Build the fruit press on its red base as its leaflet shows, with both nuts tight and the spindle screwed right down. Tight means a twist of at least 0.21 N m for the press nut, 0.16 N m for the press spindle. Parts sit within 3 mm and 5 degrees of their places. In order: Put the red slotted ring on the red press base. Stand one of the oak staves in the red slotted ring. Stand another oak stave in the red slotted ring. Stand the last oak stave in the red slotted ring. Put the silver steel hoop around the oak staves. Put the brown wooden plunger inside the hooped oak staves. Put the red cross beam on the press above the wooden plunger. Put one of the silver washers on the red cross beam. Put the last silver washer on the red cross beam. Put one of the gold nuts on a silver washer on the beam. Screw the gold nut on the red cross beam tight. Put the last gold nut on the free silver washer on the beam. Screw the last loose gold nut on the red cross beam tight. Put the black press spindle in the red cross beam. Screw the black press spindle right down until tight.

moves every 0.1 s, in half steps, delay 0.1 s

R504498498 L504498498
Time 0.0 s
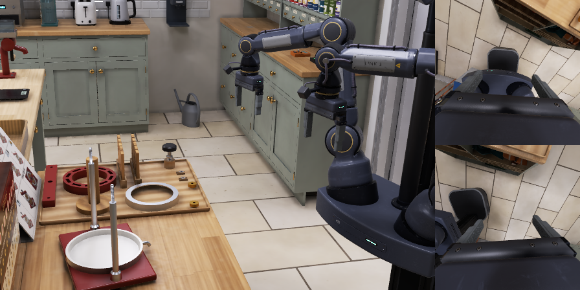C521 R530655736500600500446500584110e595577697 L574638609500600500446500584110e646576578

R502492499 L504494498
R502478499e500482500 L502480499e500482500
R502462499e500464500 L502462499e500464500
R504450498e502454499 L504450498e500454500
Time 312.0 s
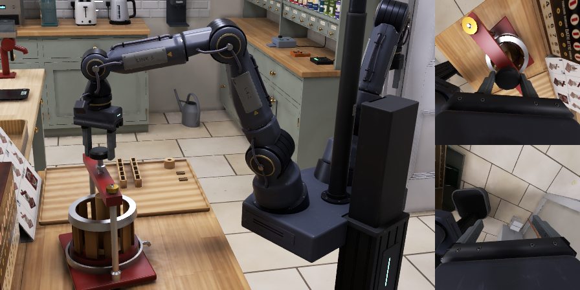C521 R658640759500600500573500569110e633563688 L430639577499600500409500542053e506567592

L502498499499624498500
L502498499499622498500
L502500499499624498500
L502500499499622498500
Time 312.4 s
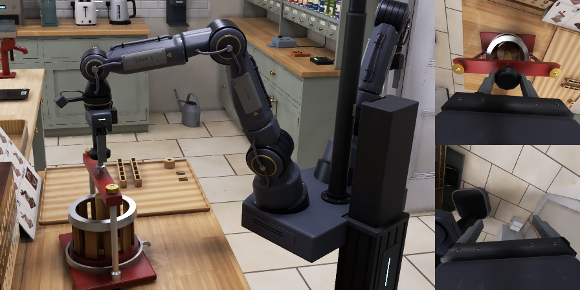C521 R658640759500600500573500569110e633563688 L430639577500600501474499597053e506567590

L502500499499622498500
L502500499500620500500
L502500499500620500500
L502500499500624500500
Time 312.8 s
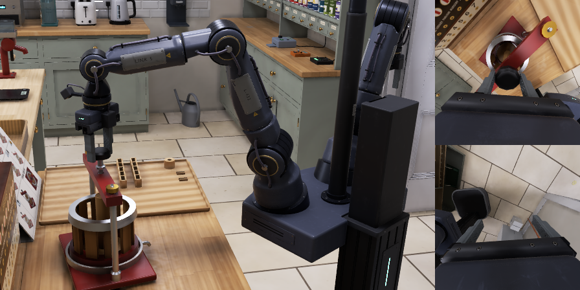C521 R658640759500600500573500569110e633563688 L430639577500600500557499582053e506567589

L502500499500616500500
L503498501500590500500
L503498501500560500500
L503498501500544500500
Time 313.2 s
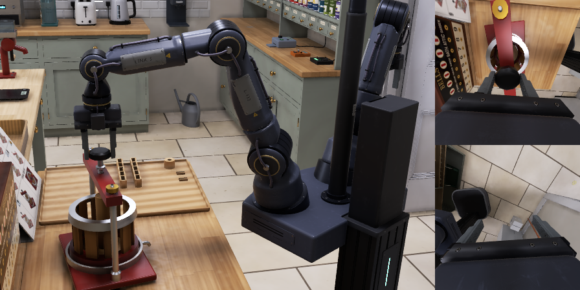C521 R657640759500600500573500569110e633563688 L430639577500600500599500516053e506568589

L502498499500542500500
L502498499502540499500
L503498501502540499500
L503498501502540499500
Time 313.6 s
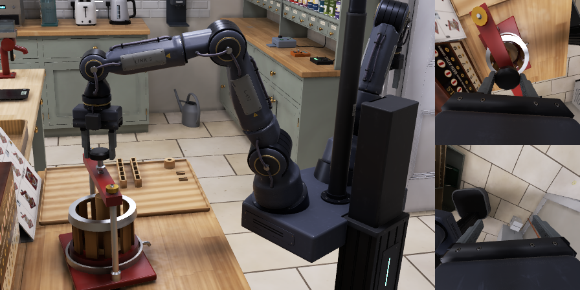C521 R658640759500600500573500569110e633563688 L430640577500600500599500486053e506568588

L503498501502540499500
L503498501502542499500
L503498501502540499500
L503498501502540499500
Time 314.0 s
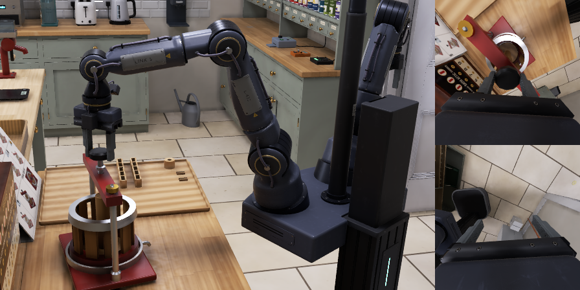C521 R657640759500600500573500569110e633563688 L430640577500600500589500454053e506568588

L503498501502540499500
L503498501502540499500
L503498501502538499500
L503498501502540499500
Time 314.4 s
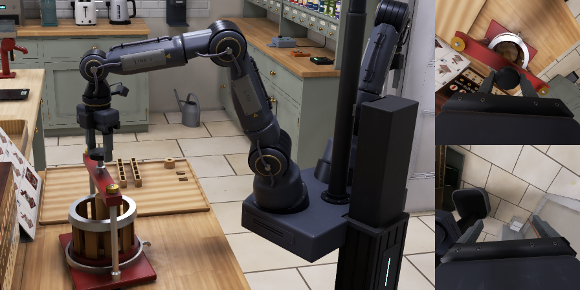C521 R657640759500600500573500569110e633563688 L430640577500600500572500431053e507568588

L503498501502542499500
L503498501502540499500
L503500501500538500514
L503500501500524500510
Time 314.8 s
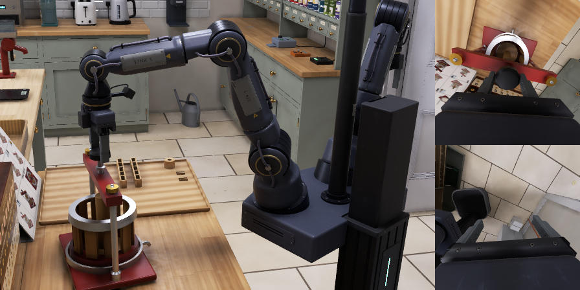C521 R657640759500600500573500569110e633563688 L430640577500600500552500414053e507568588

hold
hold
hold
hold
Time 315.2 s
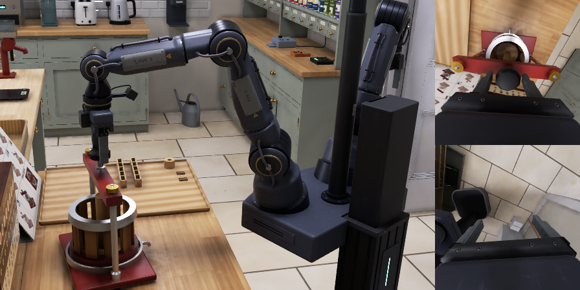C521 R658640759500600500573500569110e633563688 L431640577500600500542500409063e507568587

L501498497500492500500
L501498497500452500500
L501498497500408500500
L502500499500386500500
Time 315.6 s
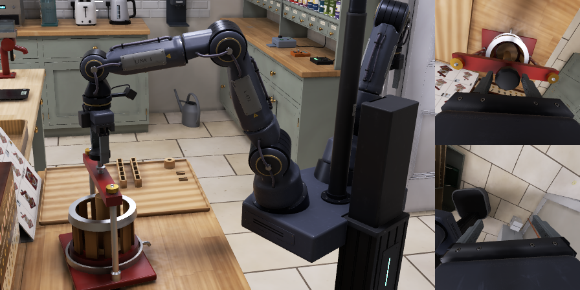C521 R658640759500600500573500569110e633563688 L431640577500600500562499421063e506568588

L500500500500380500500
L500500500500378500500
L502498499500380500500
L502498499500380500500
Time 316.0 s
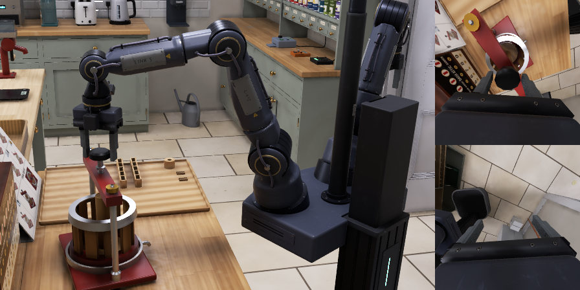C521 R658640759500600500573500569110e633563688 L430640577501600500599499485063e506568588

L501498497498380501500
L502500499498378501500
L502500499500380500500
L500498500500382500500
